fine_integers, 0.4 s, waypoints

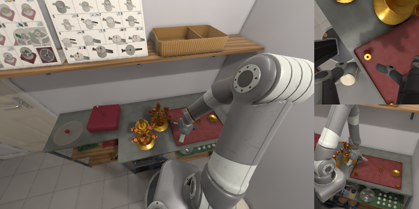R 399 100 129, 1 1 -100, 100 -2 1, 47, tips 0 -37 158, 30 125 157, 0 34 160, -30 125 157. Base. Head 18 50. Camera 14 178 908, 61 19 -77, 30 -95 0
39917,10034,12930,-22444,-21967,-160,4721,0,-3657,15828,3034,12462,15711,0,3395,16039,-3034,12469,15698,0,0,0,3081,8806

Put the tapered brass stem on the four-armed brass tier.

40636,9340,8775,-22333,-22245,-219,4740,0,-3658,15847,3034,12409,15722,0,3465,16028,-3034,12406,15728,-23,1,1,3072,8805
